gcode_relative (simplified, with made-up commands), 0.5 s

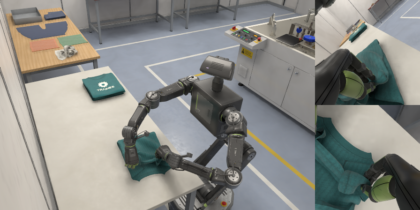R 586 16 63, 0 -40 -92, 11 91 -40, 1, tips 16 40 123, 22 56 126, 5 56 125, -12 51 121, -28 53 109. L 402 55 66, 0 -39 -92, 11 91 -39, 0, tips 15 -33 124, 23 -48 125, 3 -49 125, -13 -47 121, -28 -49 110. Base. Camera 996 1054 1274, -39 -71 -58, -88 47 2

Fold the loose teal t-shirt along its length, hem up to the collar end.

T1 G91 G1 X-0.5 Y2.3 Z-4.6 A-0.1 B0.2 C0.0 S0.0
T2 G91 G1 X0.7 Y1.1 Z-4.9 A-0.7 B0.0 C-0.1 S0.0
